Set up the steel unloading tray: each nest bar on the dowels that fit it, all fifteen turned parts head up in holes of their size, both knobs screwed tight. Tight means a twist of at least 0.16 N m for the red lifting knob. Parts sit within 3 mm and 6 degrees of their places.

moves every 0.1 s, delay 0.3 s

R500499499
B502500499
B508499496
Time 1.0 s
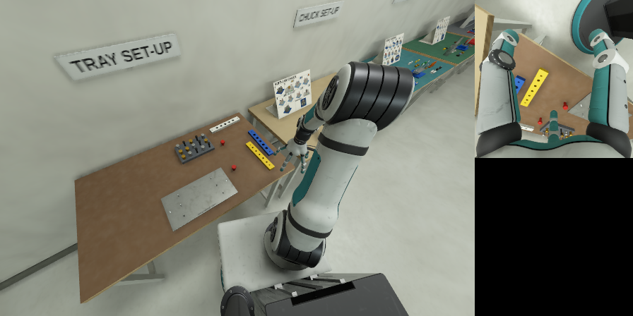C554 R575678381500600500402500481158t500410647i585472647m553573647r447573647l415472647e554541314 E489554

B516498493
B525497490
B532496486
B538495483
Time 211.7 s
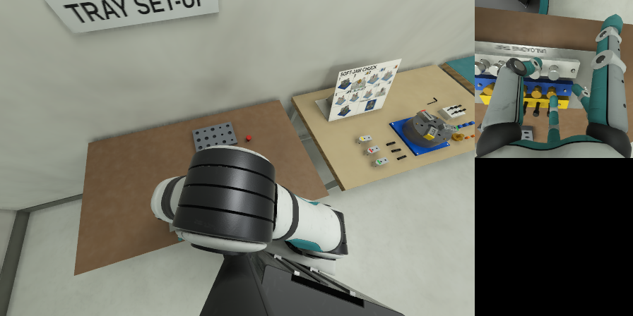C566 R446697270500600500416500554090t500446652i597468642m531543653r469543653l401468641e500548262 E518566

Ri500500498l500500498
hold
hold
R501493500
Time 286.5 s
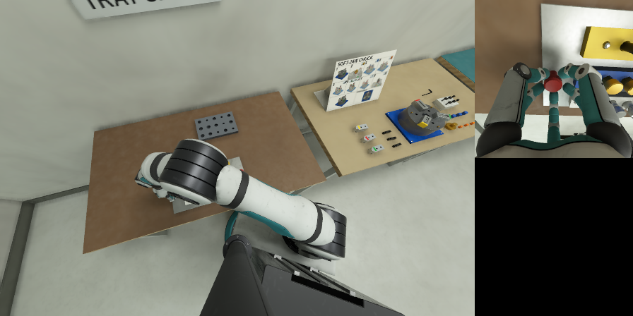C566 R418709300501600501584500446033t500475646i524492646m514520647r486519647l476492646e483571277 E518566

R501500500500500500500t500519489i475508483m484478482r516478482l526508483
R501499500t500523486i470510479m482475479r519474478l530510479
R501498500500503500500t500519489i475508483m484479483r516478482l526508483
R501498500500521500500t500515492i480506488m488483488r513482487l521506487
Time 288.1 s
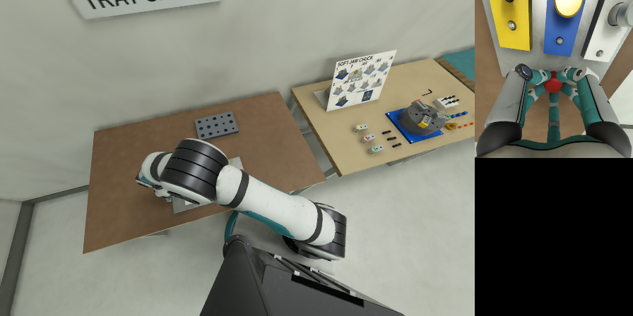C566 R418709300500600500435500424024t500478645i519494645m511516645r488516645l479494645e484571278 E518566

R503498500500552500500
R503498500500552500500l531507478
R503498500500551500500
R503498500500551500500
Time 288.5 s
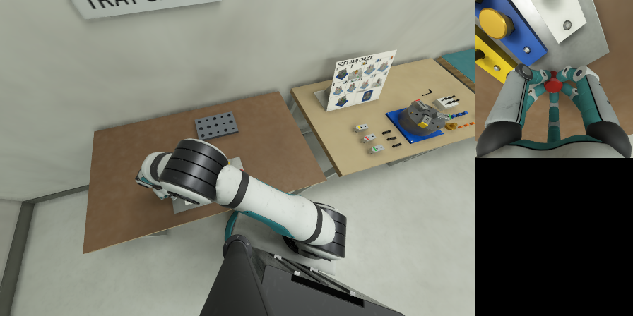C566 R418709300500600500402500481025t500479645i519494645m511516645r488516645l480494645e484571277 E518566

R503498499500551500500
R503498499499551500500
R503498499499551500500
R503498499500552500500
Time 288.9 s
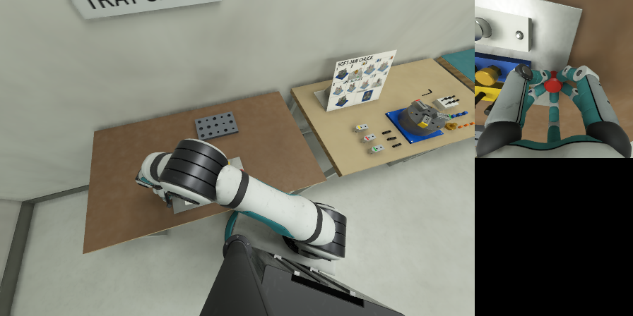C566 R418709300500600501423499563025t500479645i520494645m511516645r489516645l480494645e484571277 E518566

R503498499500552499500
R503498499500551500500
R503498499500551500500r516474479l530506479
R502498498500551500500
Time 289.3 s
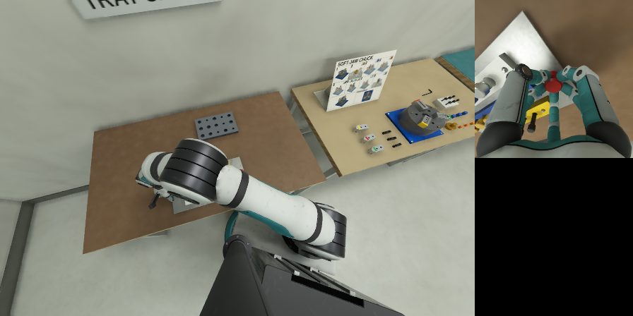C566 R418709300500600500479500598024t500478645i520494645m511516645r489516645l480494645e484571277 E518566

R502498498500551500500
R502498498500551500500t500520488i474508483m483478482r515476481l528506481
R502498499500552500500t500509495i487504493m492490493r507488493l514503493
R502498499500552500500t500499500i499500500m500499500r501500500l501500500
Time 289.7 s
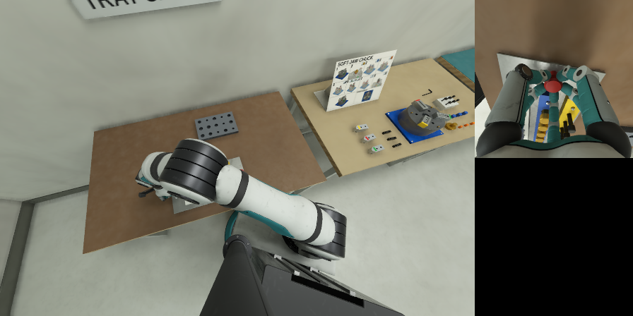C566 R418709300500600500553500585024t500478645i520494645m511516645r489516645l480494645e484571277 E518566

R501498499500545500500i501500500m500501500r500501500l499500500
R501499499500535500500m500501500
R501499499500520500500t500500499i500501499r499500499l500500499
R501499499500505500500t500499499i501500499m500501499r499501499l499499499
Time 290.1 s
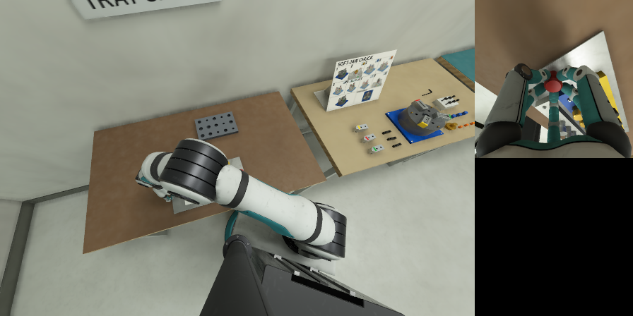C566 R418709300500600500599500515027t500476646i521493646m513516646r488517646l479493646e483571278 E518566

R501499500500484500500t500498499m500502499r498501499
R501499500500462500500l499499500
R501499500500450500500r499500500
R501499500500448500500t500501500
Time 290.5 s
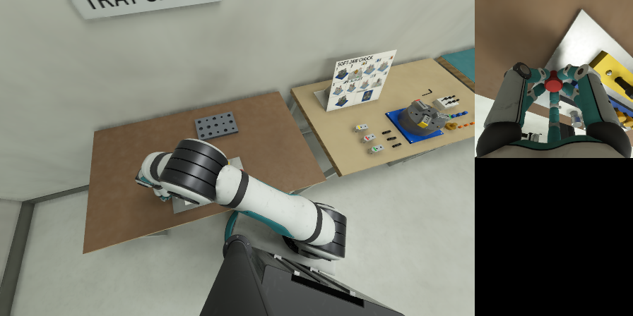C566 R418709300500600500600500494030t500475645i523493645m514518645r487519645l477493645e483571278 E518566

R501499500500448500500
R501499500500447500500m500499500
R501499500499447500500
R501499500499447500500
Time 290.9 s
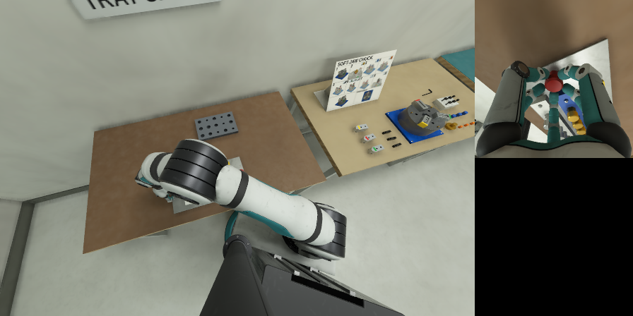C566 R418709300501600500579499562032t500474645i523493645m513519645r486519645l477493645e483571277 E518566

R501499500500447500500
R502499499500447500500
R502499499500447500500
R501499500500447500500
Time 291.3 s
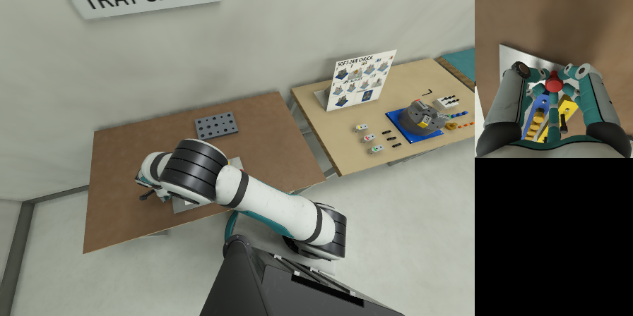C566 R418709300500600500521500598032t500475645i523493645m514519645r486519645l477493645e483571278 E518566

R501500500500447500500
R501500500499447500500
R501499500499447500500m500498499
R501499500500447500500
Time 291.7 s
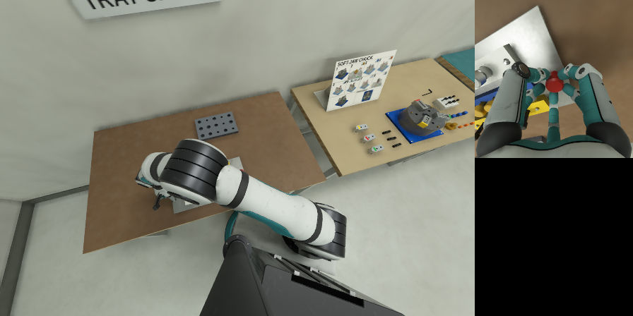C566 R418709300500600501444500583032t500475645i523493645m514520645r486519645l477493645e483571277 E518566

R501499499500447500500r501500500
R502499499500448500500m500498499
R502499500500448500500m499498500
R501499500500447500500
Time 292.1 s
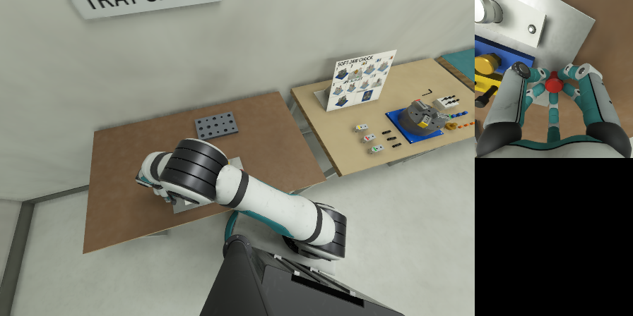C566 R418709300500600500400500508032t500475645i523493645m514519645r486519645l477493645e483571278 E518566

R501499500500447500500r502500500
R501499500500447500500
R501499500500447500500r502499500
R501499500500447500500t500496502i503499502m501501501r500501501l497499501
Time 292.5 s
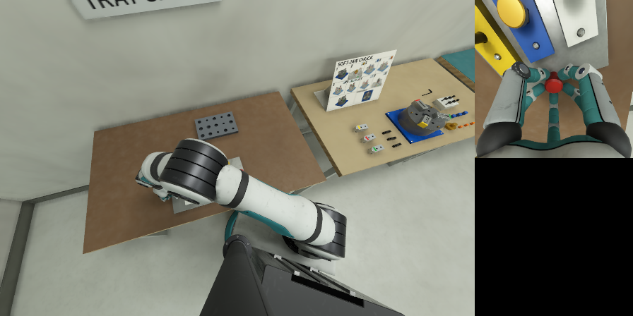C566 R418709300500600500418500443032t500475645i523493645m514518645r486519646l477493645e483571278 E518566

R501499500500455500500t500500502i500500502m501502501r500498501l501500501
R501499500500467500500t500502501i498500501m501502501r498500500l502501501
R501499500500481500500t500504500i496501500r499500500l503501501
R501499500500492501500t500505500i495501500r499501500l504501500
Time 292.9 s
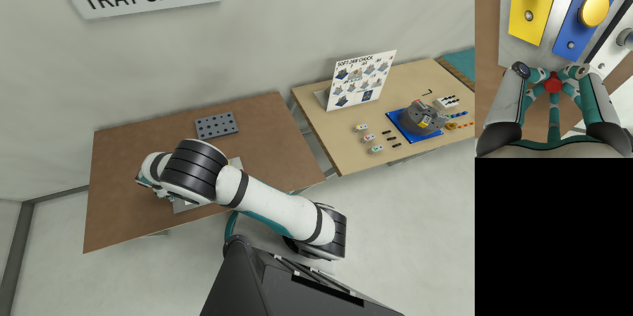C566 R418709300500600500484500401032t500474645i524492645m514518645r487520646l476492645e483571278 E518566

Rt500501500i499500500r501500500l501500500
Rt500507496i490503494m493491495r507490495l511504494
Rt500513492i481506488m488483489r512483489l520507488
Rt500516490i477508485m486481486r515480485l525508484
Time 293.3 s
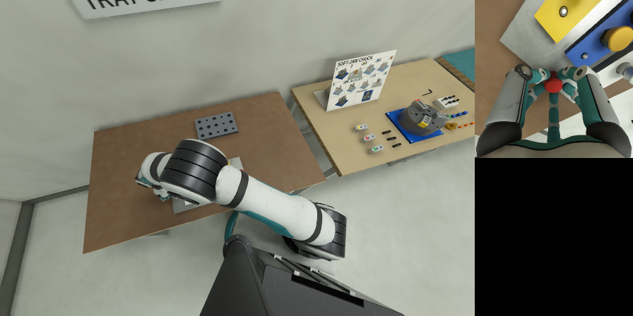C566 R418709300500600500517500401032t500477646i521493647m514520646r486520646l478493647e483571278 E518566

hold
R502497499t500514492i479507487m487484488r513482487l522507486
hold
Rt500515492i478507486m487483488r514481486l524508485
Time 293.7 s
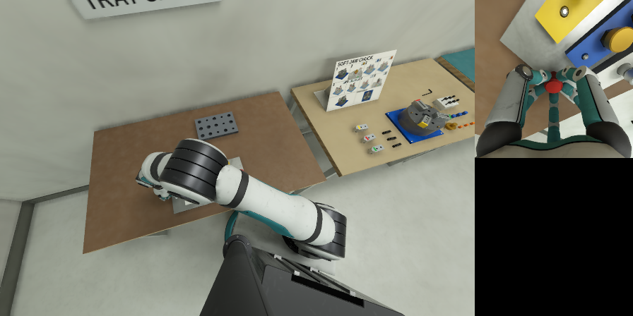C566 R418709300500600500517500401026t500479645i519493645m512516644r487517645l480493646e484571277 E518566

Rt500518490i475508483m485480485r516478483l527509482
Rt500520488i472509480m483478482r518476480l529509479
R502497499500503500500t500521487i471510479m482477481r518475479l531510478
R502497499500513500500
R502497499500525500500
R502497499500539500500
R502497499500548500500
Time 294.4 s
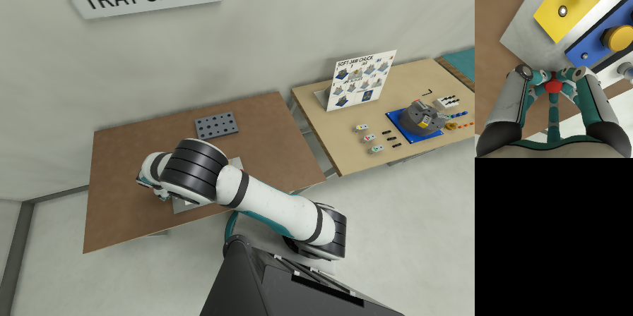C566 R418709300500600500513500401025t500479645i519493645m512516644r487517645l480493645e484571277 E518566

R502497499500552500500
R502497499500553500500
R502497500499553500500
R502497500499553500500
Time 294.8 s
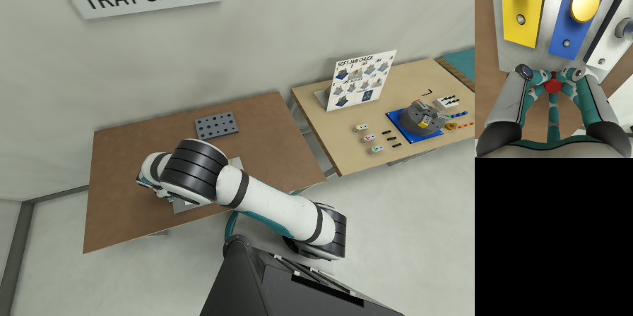C566 R418709300500600501455500411025t500479645i519493645m512516644r487517645l480493645e484571277 E518566

R502497500500554499500
R502497499500554499500
R502497499500553500500
R503497500500553500500
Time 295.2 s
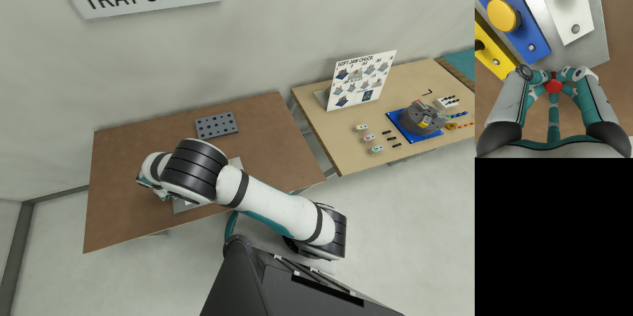C566 R418709300500600500405500469025t500479645i519494645m512516645r487517645l480493645e484571277 E518566

R503497500500553500500
R503497499500553500500i471508479m482477480l531508478
R503497499500553500500
R503497499500553500500
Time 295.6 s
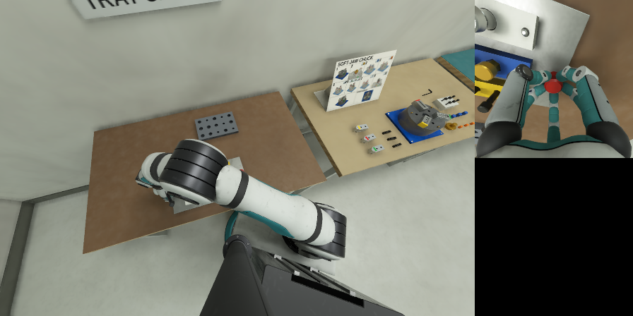C566 R418709300500600500416500554025t500480645i519494645m512516645r488517645l480494645e484571277 E518566

R503497499500553500500
R503497499500552500500
R503497499500544500500
R503497499499536500500
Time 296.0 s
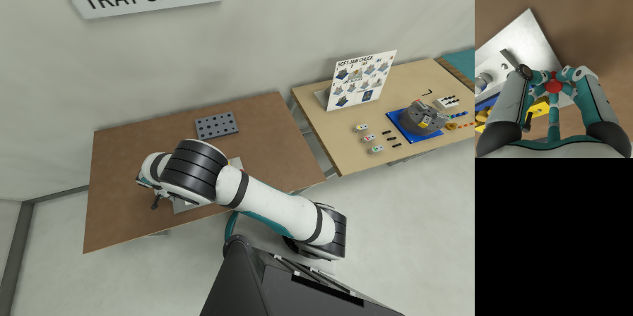C566 R418709300500600501479499598025t500480645i519493645m513516645r488517645l480494645e484571277 E518566

R503497499499532500500
R503497499500532500500i471511479m479478480l530506479
R502497499500532499500m477479480r514473480l530504480
R502497499500533499500
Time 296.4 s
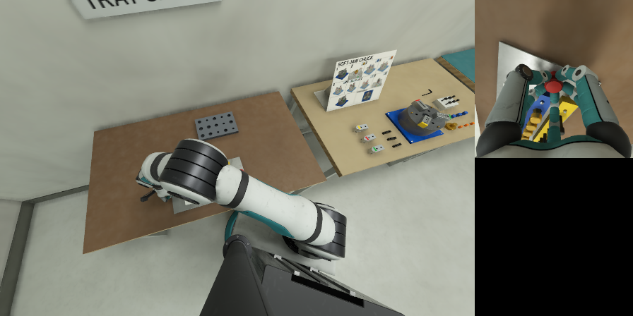C566 R418709300500600500536500593025t500479645i519491645m515515645r490518645l481495645e484571277 E518566

R502497499500533500500i471515478m476480479r511472480l530502479
R502497499500530500500m475481479l531499479
R502497499500519500500i473519478m473483479r507470480l532495479
Ri474521478m471486480r504469480l532492479
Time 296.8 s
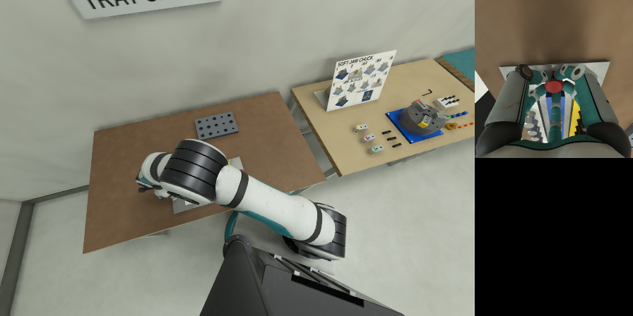C566 R418709300500600500570500571025t500479645i518489645m517513644r493519644l480498645e484571277 E518566

Ri475523479m469487480l532489479
Ri475524479r502468481l533488479
R502497500500506500500t501520487i476525478m468488480r501467480l533486478
R502497500500517500500t501520487i476526478m467489480r500466480l534485478
R502497500500528499500t501521487i476527478l534483478
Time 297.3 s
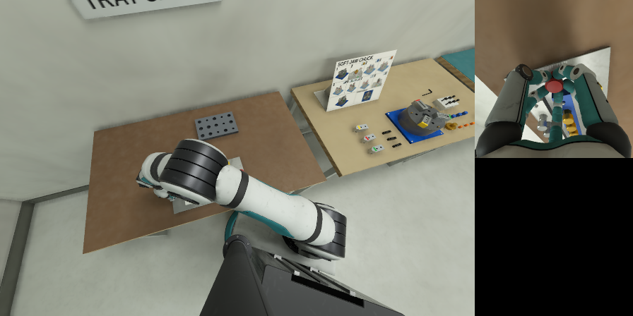C566 R418710300500600500583500556025t500479645i517487645m519510644r497520644l481500644e484571277 E518566

R502497499500534499500t501521487i478528479m466490480r498464479
R503496499500533500500t501520488i481531480m465492481r496463479
R506497497500525500500i478515482m478484482r509469480l518524484
R506497493500517499500i479508483
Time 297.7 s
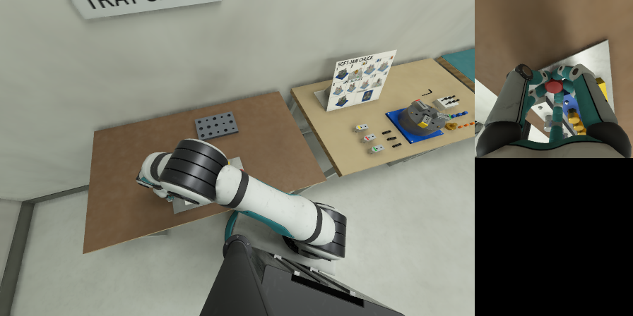C566 R418710300500600500592500540025t500480644i515486644m518509643r498520644l480496645e484571277 E518566

R505497491500513499500l519526483
R505497491500512499500i480507484
R505497492499511499500
R505497492499510499500
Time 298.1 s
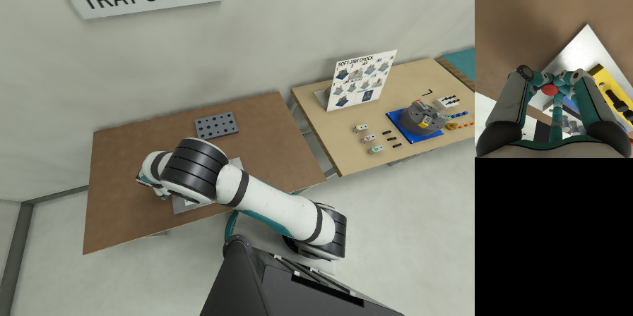C566 R417709301500600501600500503019t500483643i511496641m511508642r497522644l489482642e484571277 E518566

hold
R505497491500502499500
hold
hold
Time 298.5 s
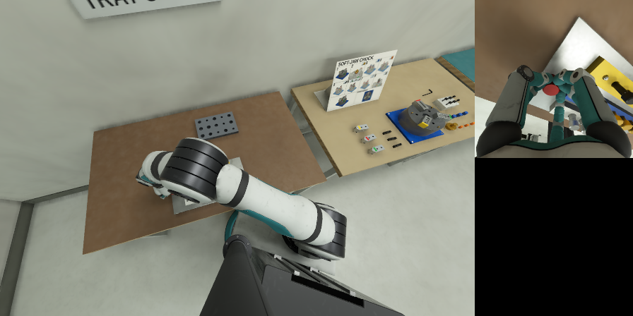C566 R418709301499600500599501488020t500483643i512495642m513507642r501522643l488483642e484571277 E518566

R501499498500500500500
hold
hold
Rt500514491i481507486m483486484l520521483
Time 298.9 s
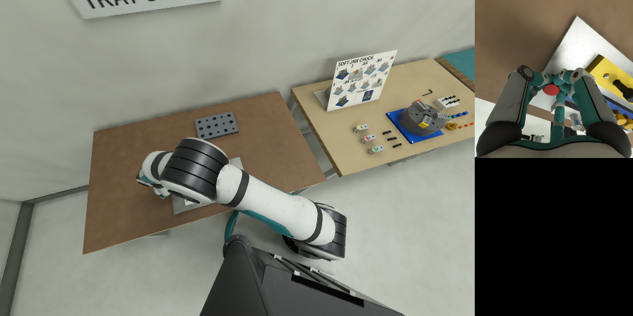C566 R417709301499600500599501488019t500484643i512495642m513507642r502522643l488483642e484571277 E518566

R500499499500500500500
hold
Rm484485484l521521482
hold
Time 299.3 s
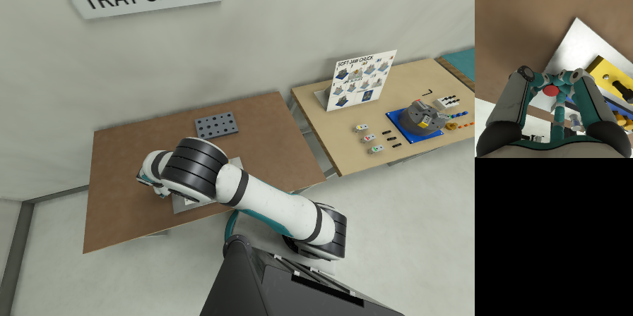C566 R417710302499600500599501488018t500485642i511495641m512507642r502522643l488484642e483572278 E518566

R501499499
Ri484507488m486484485r504471482
hold
Rt500514491i482507486m485485485r502473485l524521480
hold
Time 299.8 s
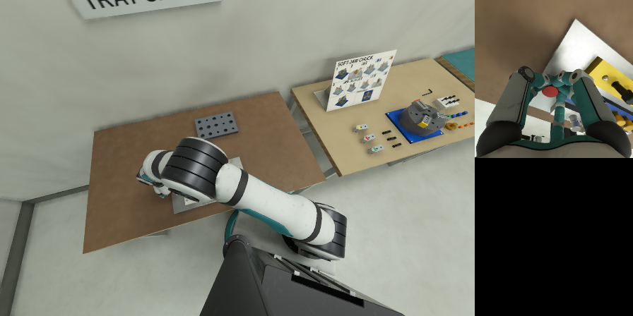C566 R417710303498600500599502488016t500486642i509496640m510508641r502521642l488484642e483572279 E518566

Rt500507496i491504493m492492493r503487493l514510491
Rt500499500i501500500m500499500r501500500l501500500
Rm501500500r499500500l499500500
Rt500499500m500500499r499500500
Rt500500499i500500499m499501499r498500499
Rt500500499i501500499m500501499l499501500
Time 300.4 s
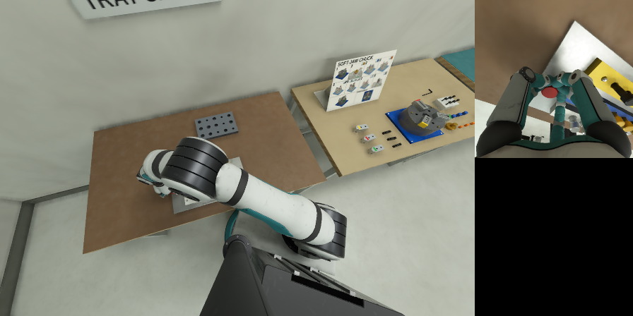C566 R416710303498600501599502488016t500486642i509495640m511507641r504520642l487484643e483572279 E518566

Rt500496500i505499500m502504500r495503500l495500500
Rt500492502i512497504m503509503r488505503l490501502
Rt500491503i514497505m504511504r481503505l486506503
Rt500492504i512498505m503510505r481503506l486507504
R500499500t500495503m503507503r485502504l489507503
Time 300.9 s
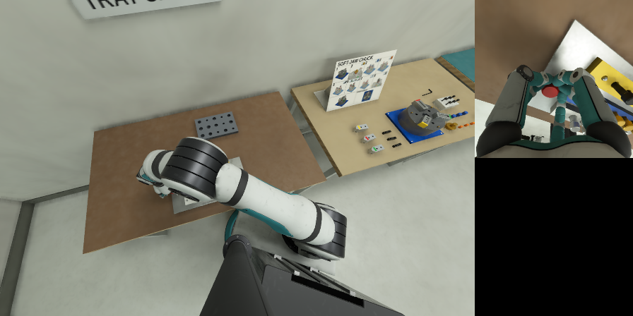C566 R417710303498600501599502488022t500482642i512494640m513510641r502523641l484482643e483572279 E518566

Rt500497502i504499502r488500502l495505502
Rt500498500i503499501r497497500l502502500
Rr503497500
Rt500499500r505497499l504499499
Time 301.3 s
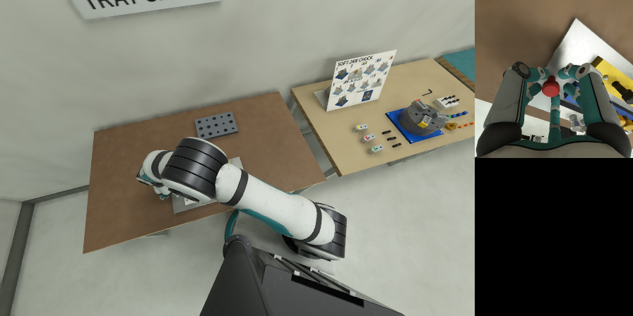C566 R416710303499600501599502488041t500473646i525492645m516521646r483527647l470490647e483572279 E518566

R503498496500498499500r504498499
R506496488499494497500r504498498
R507495485499490497500r502499499
R505496489499487499500
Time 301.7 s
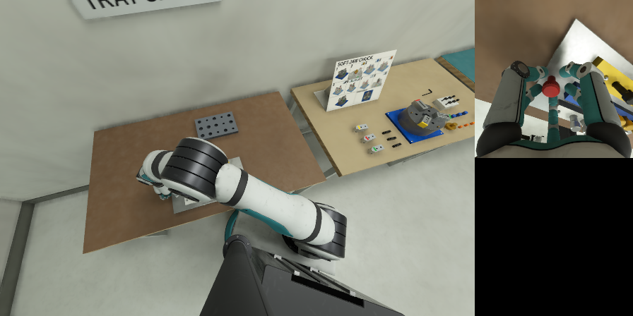C566 R417710303499600501599501488043t500471646i527491646m517523646r480525648l471491647e483572279 E518566

R503498494499478500500m500501500
R502499497499465500500
R501499498499455500500i495500499
R501499498499451501500i493499498
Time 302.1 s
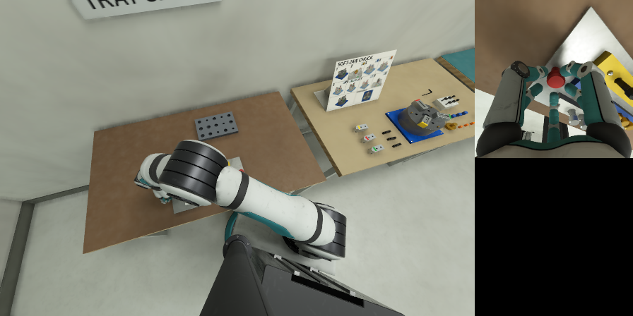C566 R418708298502600500600498501042t500471647i530491647m517523646r483524646l472491646e483570277 E518566

R502499499499455501500i493500498
R501499500500463500500i493500498m500499500
R500499500500477500500i493501498m501497500
R500499499500494500500m501496500
